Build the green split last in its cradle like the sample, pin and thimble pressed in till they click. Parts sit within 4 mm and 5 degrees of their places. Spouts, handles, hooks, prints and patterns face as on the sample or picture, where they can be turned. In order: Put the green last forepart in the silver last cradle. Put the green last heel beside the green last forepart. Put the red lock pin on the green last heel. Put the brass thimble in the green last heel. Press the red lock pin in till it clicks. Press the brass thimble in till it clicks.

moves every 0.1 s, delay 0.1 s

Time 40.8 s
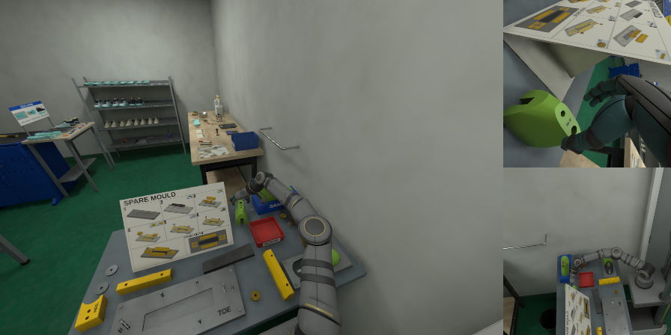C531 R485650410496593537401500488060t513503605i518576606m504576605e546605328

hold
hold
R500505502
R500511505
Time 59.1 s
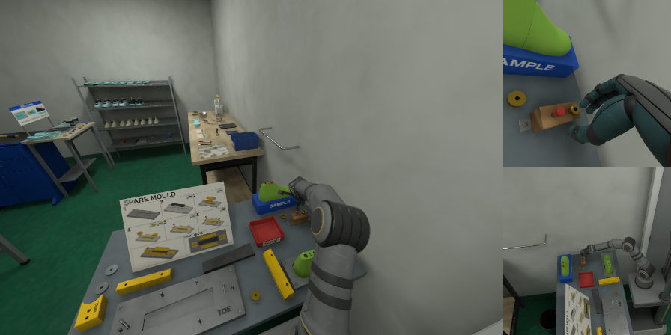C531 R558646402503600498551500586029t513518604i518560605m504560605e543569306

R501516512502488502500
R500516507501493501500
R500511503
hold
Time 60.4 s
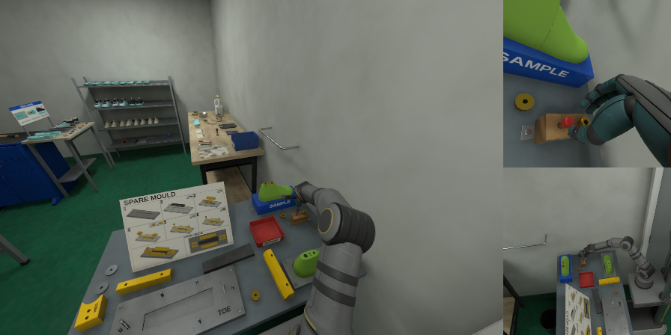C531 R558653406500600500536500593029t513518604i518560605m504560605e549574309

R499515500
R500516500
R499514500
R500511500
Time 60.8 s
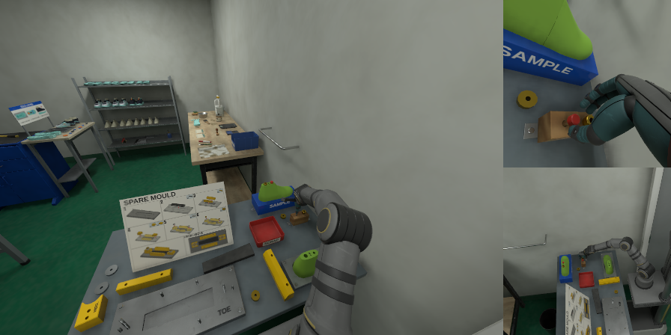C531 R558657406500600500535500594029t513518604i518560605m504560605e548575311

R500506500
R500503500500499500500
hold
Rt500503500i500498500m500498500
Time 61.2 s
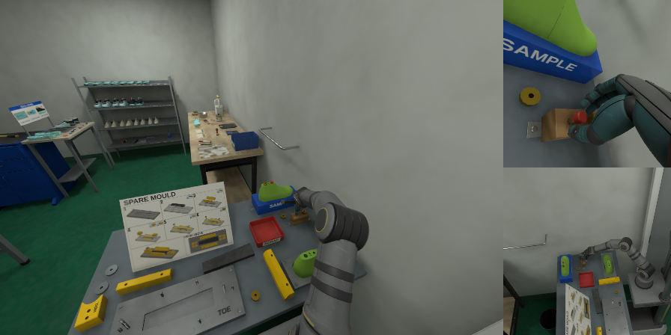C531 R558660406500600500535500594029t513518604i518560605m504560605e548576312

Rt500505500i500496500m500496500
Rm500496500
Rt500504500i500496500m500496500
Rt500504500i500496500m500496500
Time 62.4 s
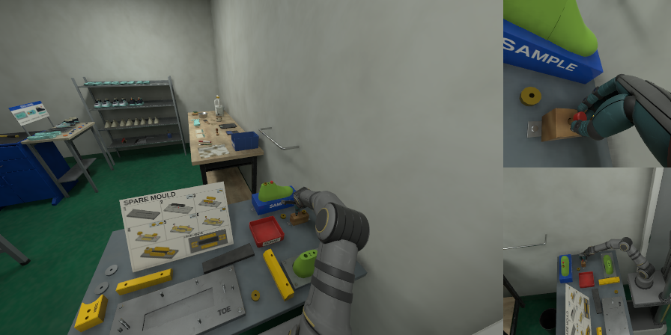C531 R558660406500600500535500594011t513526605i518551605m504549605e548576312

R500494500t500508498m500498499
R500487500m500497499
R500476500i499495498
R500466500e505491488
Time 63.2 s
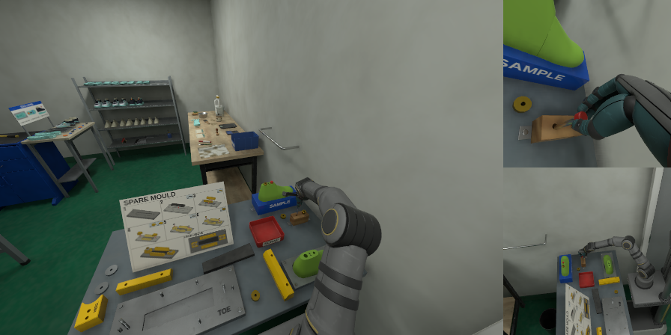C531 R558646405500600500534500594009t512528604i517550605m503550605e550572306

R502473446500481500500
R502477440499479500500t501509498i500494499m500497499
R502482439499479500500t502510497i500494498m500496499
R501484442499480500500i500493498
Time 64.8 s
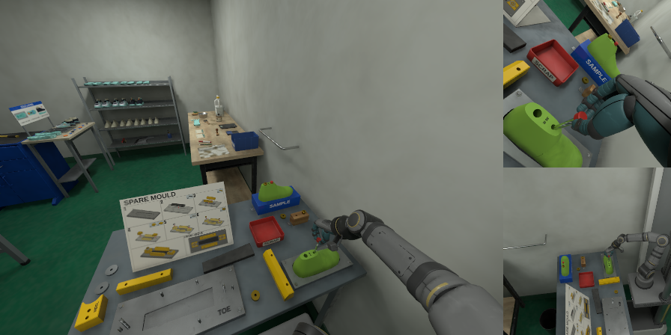C531 R560634346500600500467500594009t513527604i518550605m504549605e560566247

hold
hold
hold
hold
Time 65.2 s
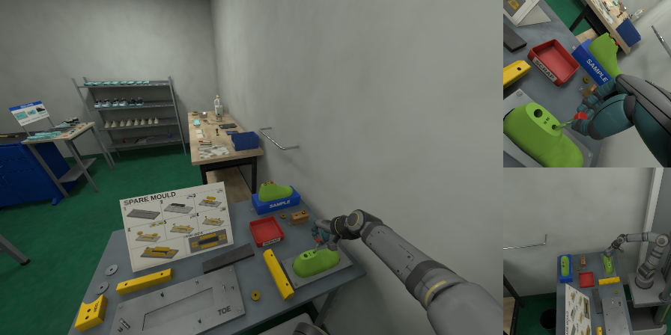C531 R560635346500600500467500594009t513527604i518550605m504549605e560566248

R500500502
hold
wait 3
R499500501
R498501501
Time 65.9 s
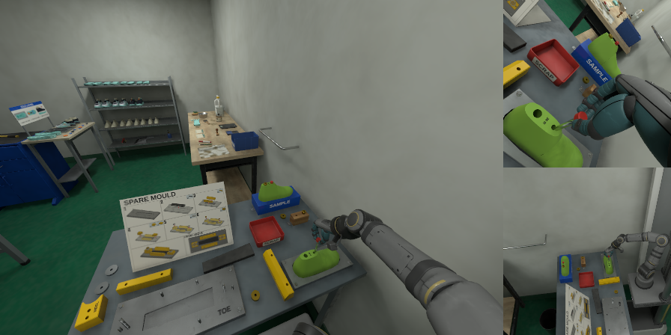C531 R560635346500600500467500594009t513527604i517550605m504549605e560566248

R497502501
R497503501
R498504501
R499505501
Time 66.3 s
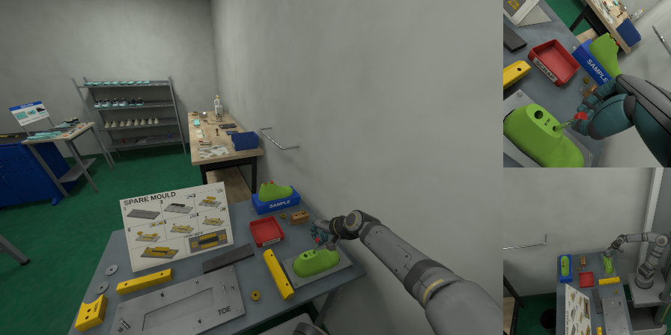C531 R559635346500600500467500594009t513527604i517550605m504549605e560566248

R500506500500500501500
R501506500
R501506500500500502500
R501506501500500502500
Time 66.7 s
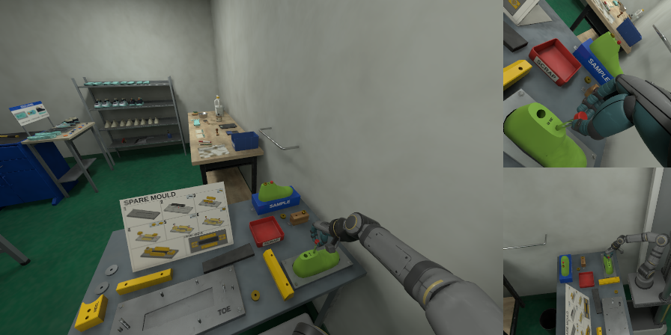C531 R559637346499600500467500594009t513527604i517550605m504549605e561566249

R501506501
R501506501501500501500
R500506501
R500506501
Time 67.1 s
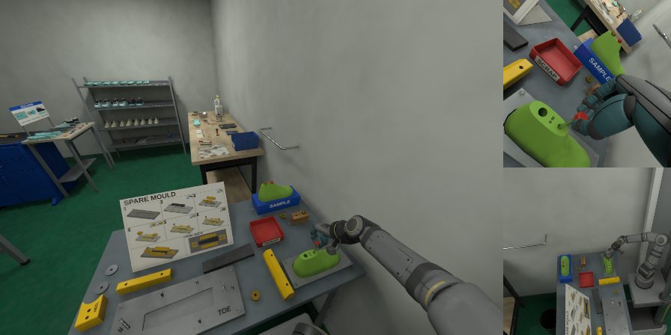C531 R560640346497600501467499594009t513527604i517550605m504549605e562567249

R500506501
R500507501
R500506501
R500506500
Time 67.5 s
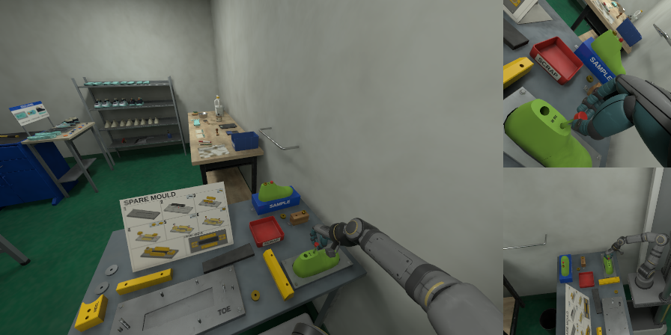C531 R560642346497600501467498594009t513527604i517550605m504549605e563568249

hold
hold
R500499501t501509498i500494498
hold
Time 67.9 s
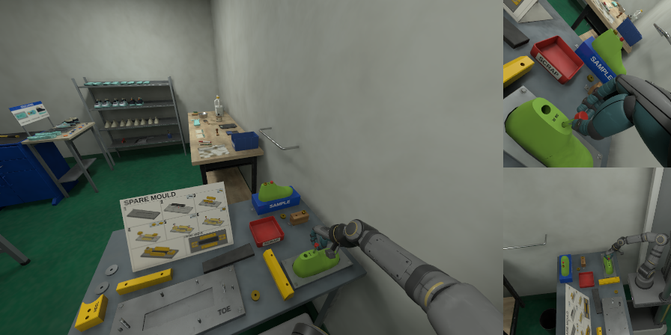C531 R560643346497600501467498594009t513528604i517550605m504549605e564568250

hold
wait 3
R499500501t501504499i500497499m500499500
Rt500500499i500499500m500499500
Rt500499500i500501500m500501500
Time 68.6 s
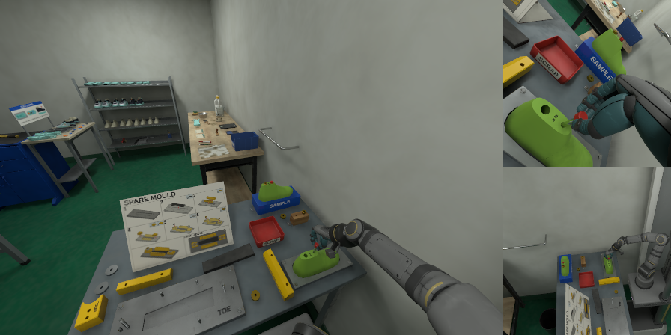C531 R560642346497600501467498594009t513528605i518550605m504550605e564568250

Rt500499500i500502500m500502500
Rt500498500i500503500m500503500
Rt500497500i500503500m500503500
Rt500495500i500505500m500505500
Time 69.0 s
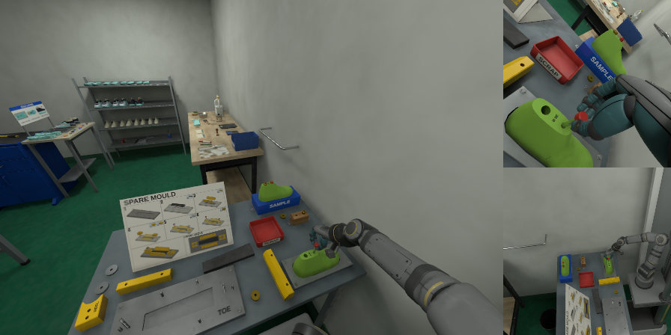C531 R560642346497600501467498594013t513526605i518552605m503552605e564568250

Rm500505500
Rt500498500
hold
R500497501t500497500i500504500m500503500
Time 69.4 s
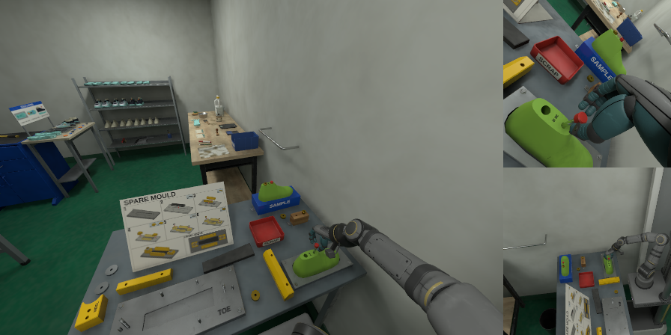C531 R559642346497600501467498594022t513521605i518556605m503557605e564568250

R500492501
R500484503t500495500i500505500m500504500
R501478508m500504500
R502480521
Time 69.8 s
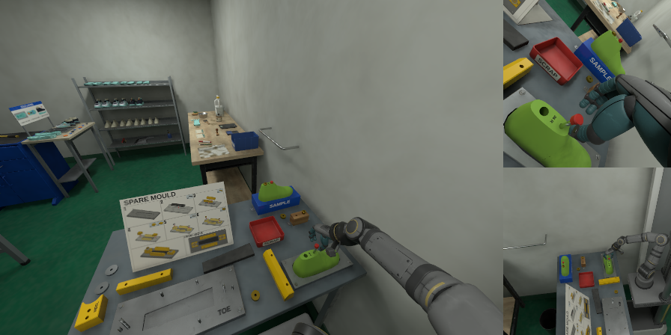C531 R560640346497600501467498594029t512518604i518561605m503560605e563568249

R504489537499500500500m500501500
R506501551
R508509560
R508514563500500499500
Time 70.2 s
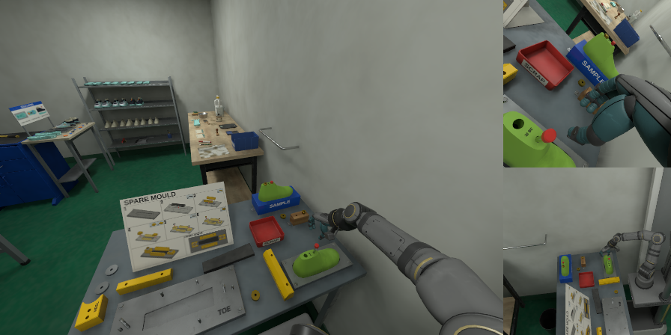C531 R561635357497600500467499594034t512516604i518562605m503563605e565566259

R508516564
R508517564
R508517564501501498500
R509518563
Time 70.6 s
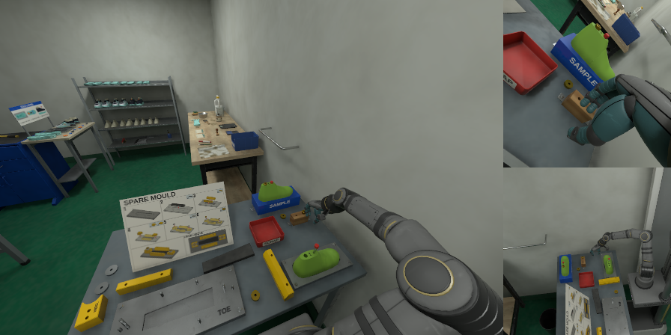C531 R564640378497600499466500594034t512516604i518563605m503563605e570571280

R508520563
R508524558500500499500
R506529551500500499500
R505529537
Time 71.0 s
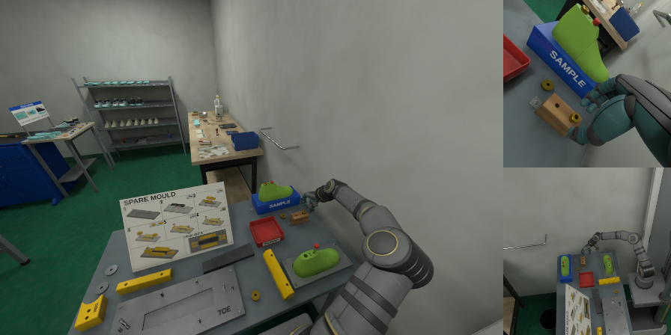C531 R566645398499600500467500594034t512516604i518563605m503563605e571584301

R503526522
R502518509
hold
hold
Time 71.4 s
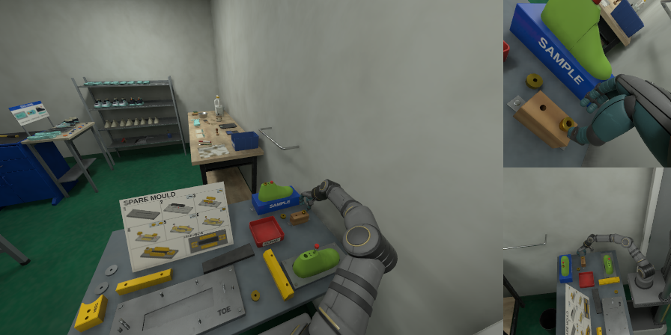C531 R568655410499600499467501594034t512516604i518563605m503563605e569594310

R500500500500500499500
hold
hold
R500505500
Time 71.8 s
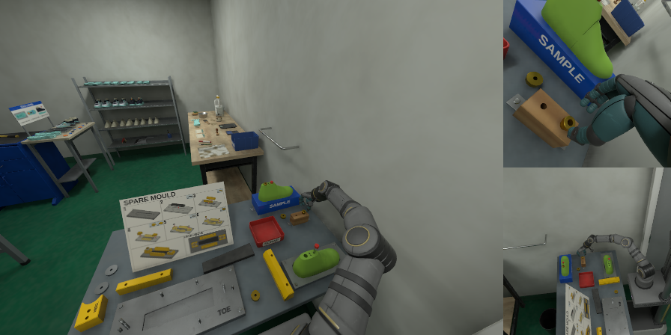C531 R568656410500600499467500594034t512516604i518563605m503563605e569594311

R500510499
R500515499
R500515499
R500514500
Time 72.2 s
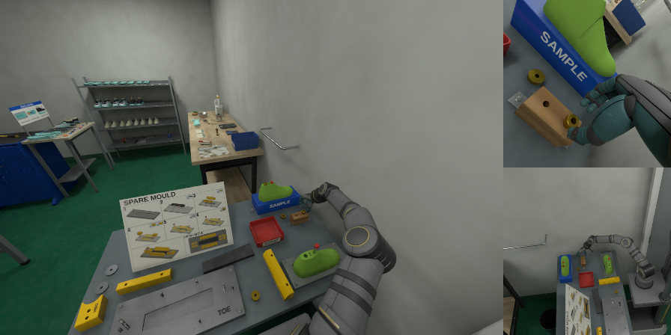C531 R568659410500600499467501594034t512516604i518563605m503563605e569595311

R500511500
R500507500
hold
hold
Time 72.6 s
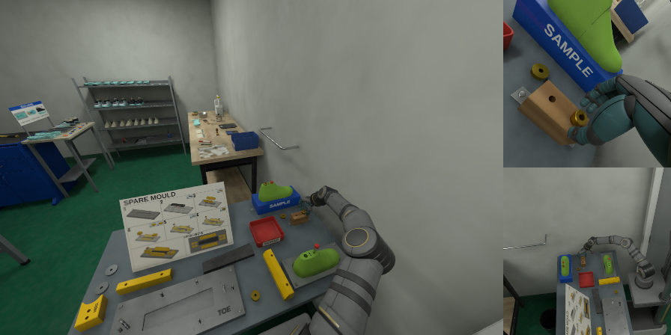C531 R568663410500600499467501594034t512516604i518563605m503563605e570597311

Rt500503500i499497500m500497500
Rt500505500i499495500m500495500
Rt500505500i500495500m500495500
Rt500505500i500495500m500495500
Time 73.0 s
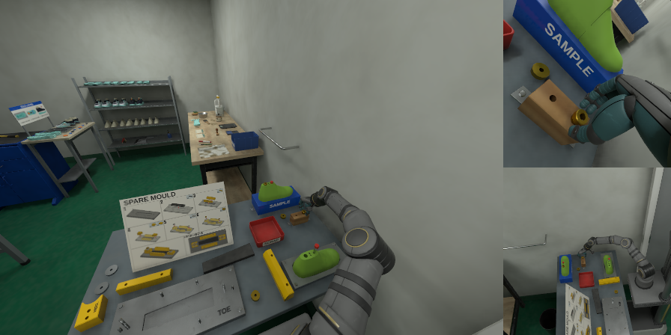C531 R568664410500600499467501594027t513519604i517559605m503559605e570597311

Rt500504500i500495500m500495500
Rt500504500i500495500m500495500
Rt500504500i500494500m500495500
Rt500504500i500494500m500495500
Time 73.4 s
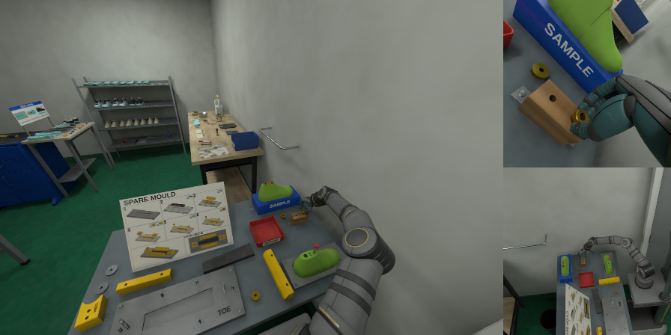C531 R568664410500600499467501594017t513524605i518554606m503553605e570597311

Rt500499500i500500499m500495500
Rt500504499i500497499m500499500
Rt501509497i500495498m500499498
Rt501512497i500493498m500499498
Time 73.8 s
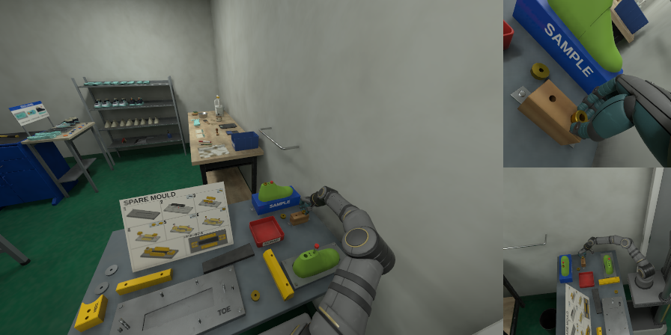C531 R568664410500600499467501594015t512523605i518552605m503551606e570597311

R499499500t501509498i500494499
R499493500m500497499
R499486500i499494498
R498475498e501490494
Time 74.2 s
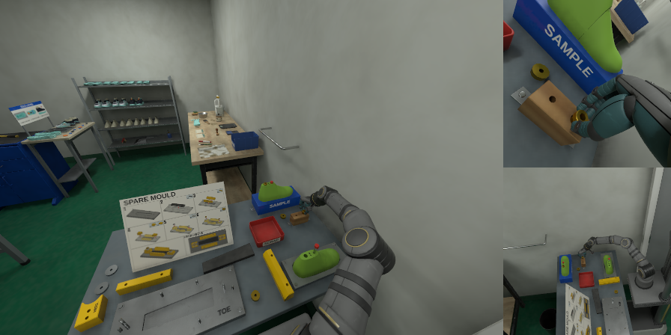C531 R568663410500600499467501594014t513525604i518551606m503552605e570596311

R495468494
R486465483
R476467470
R468473458
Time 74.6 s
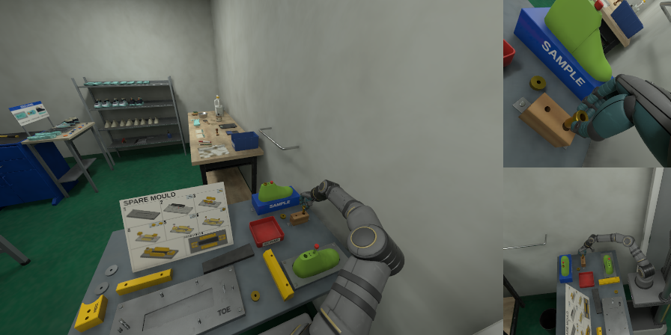C531 R565652406500600500467500594014t513525605i518551605m503551605e570591308

R465479450t501510497
R467483445t501511497i500493498
R471484442m501497499
R477484440500500501500t501511497
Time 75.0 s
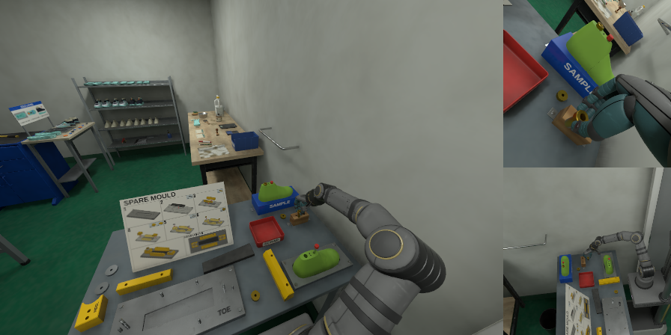C531 R554645389501600500467500594013t513525604i518551605m503552605e567574293

R483485438
R490486436e484480439
R496487435e487489436
R502489436e492498434
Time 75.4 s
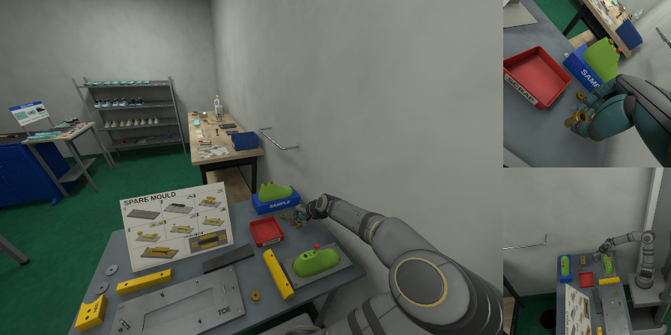C531 R549639367500600501467499594013t513525604i519551605m504552605e561563274

R505493439499500500500e495506435
R506503450e498510448
R505513463e500510465
R503519480
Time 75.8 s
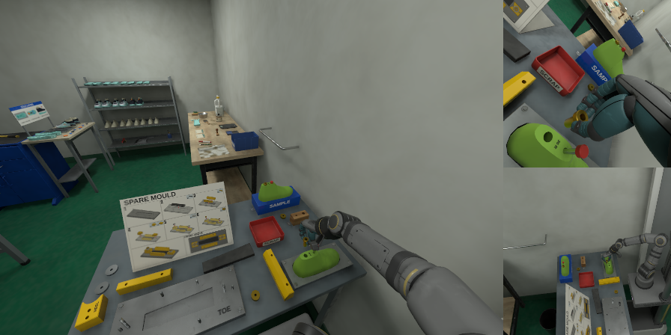C531 R550638349501600500467500595013t513525604i519551605m504552605e558564252

R502518492
R501512499
hold
R500501501
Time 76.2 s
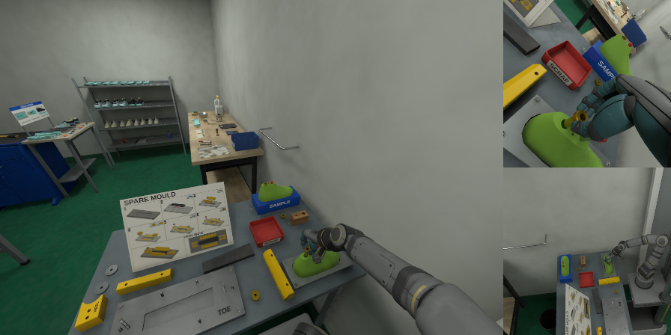C531 R551644343500600500467500594013t513525604i519551605m504552605e559565248

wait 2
R500500502
R499502502
R499504502
R499505501
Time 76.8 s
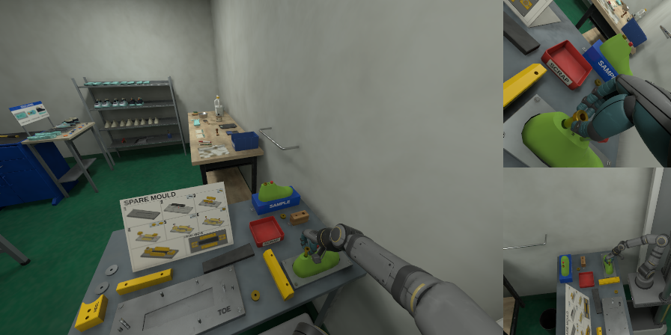C531 R550645343500600500467500594013t513525604i519551605m504552605e559565249

R500505501
R500505500
R500506500500500501500t502511497m500496498
R500506500
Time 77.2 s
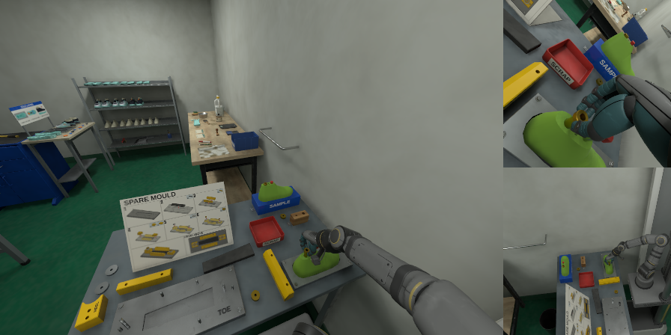C531 R550647343500600500467500594013t513525604i519551605m504552605e560565249

R501507501501500502500
R501507501
R500507501
R499506501
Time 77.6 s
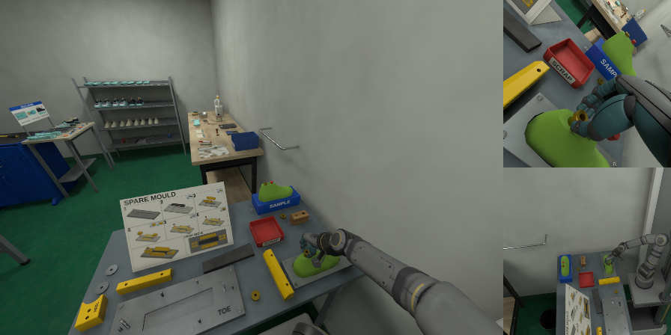C531 R551649343498600501467499594013t513525604i519551605m504551605e561566250

R499506501
R500506501
R500505501
hold
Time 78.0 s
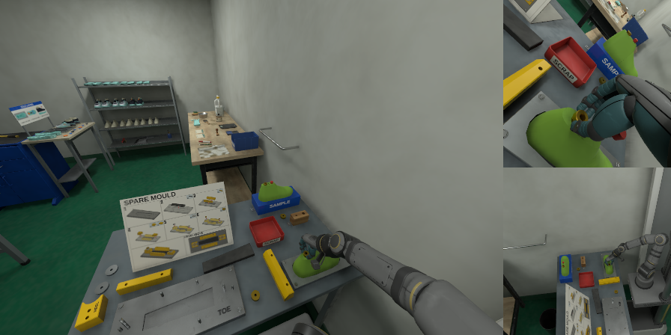C531 R551651343498600501467499594013t513525604i519551605m504551605e562566251

hold
hold
Rt501509498i499495498m500497499
Rt500503500i500498500m500499500
Rt500499500i500501500m500501500
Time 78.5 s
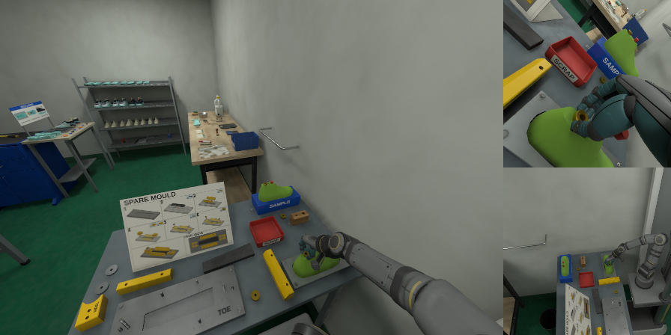C531 R550652343498600501467499594013t513525604i518551605m504551605e562566251

Rt500499500i500501500m500501500
Rt500498500i500502500m500502500
Rt500498500i500502500m500503500
Rt500495500i500507500m500506500
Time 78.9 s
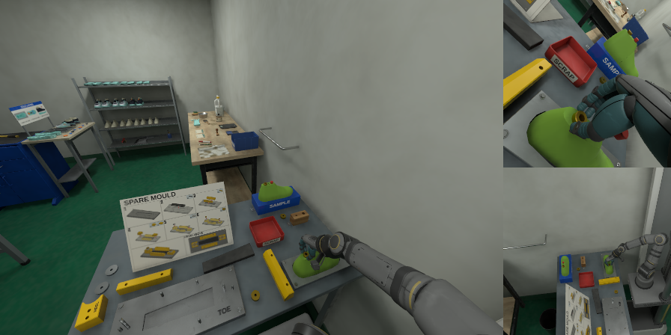C531 R550652343498600501467499594017t513523605i518553606m504553605e562566251

Ri500507500m500506500
Rt500497500
Ri499502500
hold
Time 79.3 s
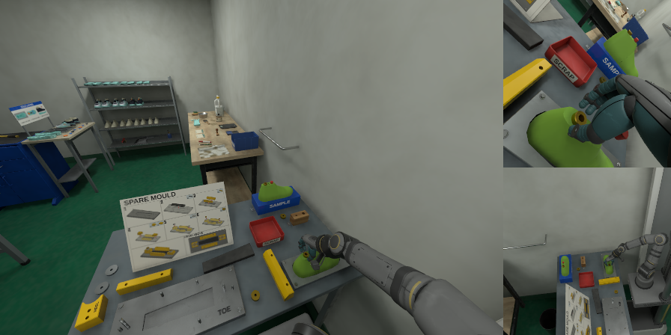C531 R550652343498600501467499594028t513518605i519560606m504559605e562566251

hold
Rt500499500i500501500m500502500
R500496500t500498500i500503500m500503500
R500489500
R501478501
R503468502499500499500
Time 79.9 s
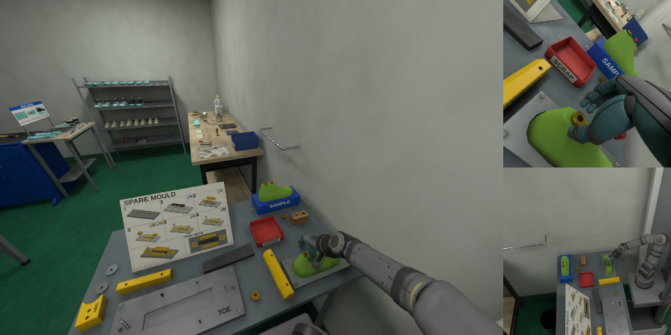C531 R550650343498600501467499594033t513517605i518562606m504562605e562566250

R508462503
R514462505
R521472507
R525485508499500499500
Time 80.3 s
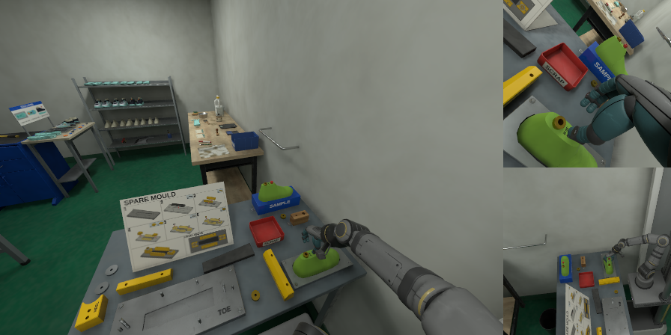C531 R553638344499600500467500594034t512516605i518563606m504563605e560566246

R521498507
R513505505
hold
hold
